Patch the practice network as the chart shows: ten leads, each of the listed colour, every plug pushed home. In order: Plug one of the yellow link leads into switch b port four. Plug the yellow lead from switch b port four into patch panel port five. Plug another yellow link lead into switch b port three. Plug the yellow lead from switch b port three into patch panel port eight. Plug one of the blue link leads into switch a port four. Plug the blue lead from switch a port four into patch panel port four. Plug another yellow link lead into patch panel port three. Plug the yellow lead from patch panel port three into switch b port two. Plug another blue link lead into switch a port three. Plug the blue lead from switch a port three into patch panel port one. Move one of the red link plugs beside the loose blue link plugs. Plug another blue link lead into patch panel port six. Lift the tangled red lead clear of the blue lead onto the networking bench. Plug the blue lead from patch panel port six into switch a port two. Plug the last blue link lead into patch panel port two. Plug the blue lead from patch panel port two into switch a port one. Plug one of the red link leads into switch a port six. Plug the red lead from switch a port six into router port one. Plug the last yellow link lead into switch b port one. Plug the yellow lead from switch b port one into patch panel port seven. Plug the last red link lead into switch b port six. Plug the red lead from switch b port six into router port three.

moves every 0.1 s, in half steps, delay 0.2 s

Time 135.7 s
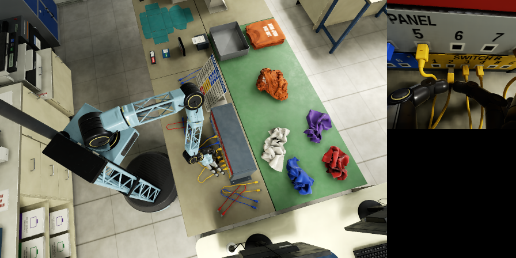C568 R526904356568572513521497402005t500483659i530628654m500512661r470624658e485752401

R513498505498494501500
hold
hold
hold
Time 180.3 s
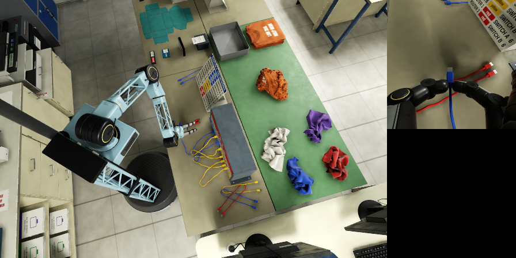C568 R454903422515570570599485493006t500482659i530623658m500511661r470623658e413786461

R510490498501512502500
R521480492501524502500
R532470489501532502500e535452503
R535468490502536504500e536444505
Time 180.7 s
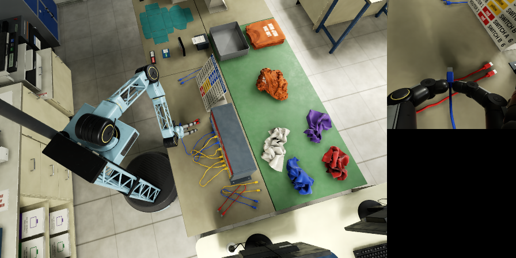C568 R455902422518569570598486488006t500482659i530626655m500511661r470626655e416782461

R537468489502540504500e540440501
R539470488502540504500e541438498
R541472488504540503500e540440496
R539474488503540501500e538438495
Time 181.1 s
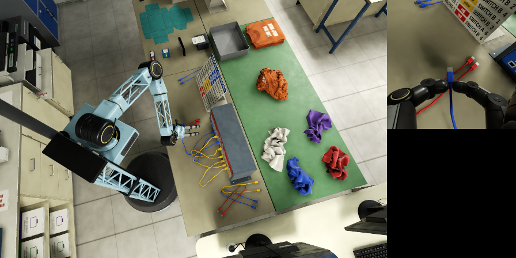C568 R463896419534569564592489463006t500482659i530626655m500511661r470626655e424771461

R539476488503540501500e535438495
R539476488503540501500e532438494
R539478488504540503500e530440493
R539478488503540501500
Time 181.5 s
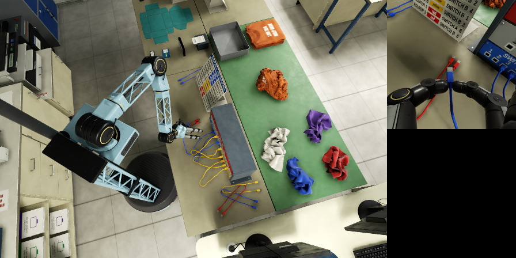C568 R471891417548568555580491441006t500482659i530626655m500511661r470626655e430762460

R539480488503540501500
R537482489503542501500
R539484488503542501500e519444493
R540486490503540501500
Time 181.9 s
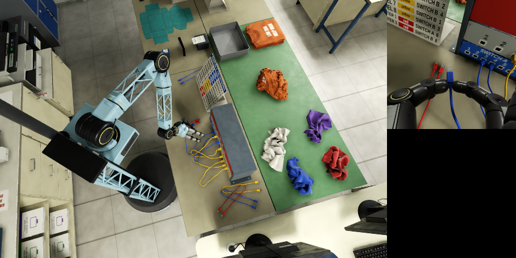C568 R480886414562568539557494418006t500482659i530626655m500511661r470626655e438747457

R541490489503540501500
R547496491502540499500
R564510501502532499500e516476488
R580522511502522499500e523494483
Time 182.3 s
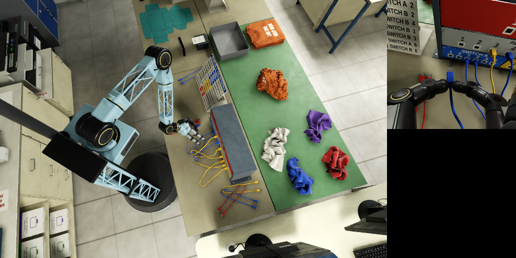C568 R488884411571567522532497405006t500482659i530627655m500511661r470626655e442737454

R578522516e525500482
R562516515e518498487
R533506509498500501500e508496494
R511500504e500498500
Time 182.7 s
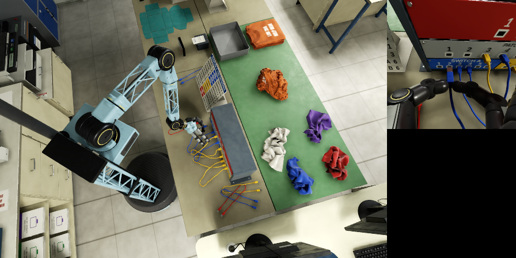C568 R502887413573567513519498402006t500482659i530627655m500511661r470626655e446736452

hold
hold
R513502505502502499500
R525502510504502500500
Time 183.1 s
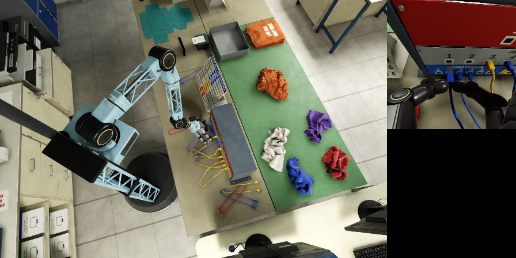C568 R506888414573567512519497402006t500482659i530627655m500511661r470626655e447736451

R524500509
R514498502
R507498501
R506500504
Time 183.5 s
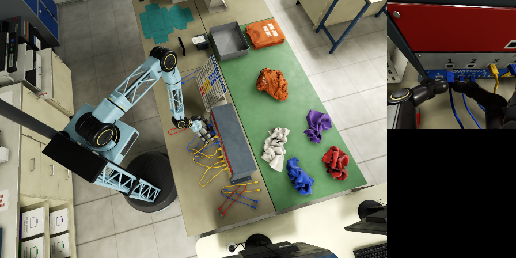C568 R510888415573567513518499402006t500482659i530627655m500511661r470626655e449735449

hold
hold
hold
R507500501
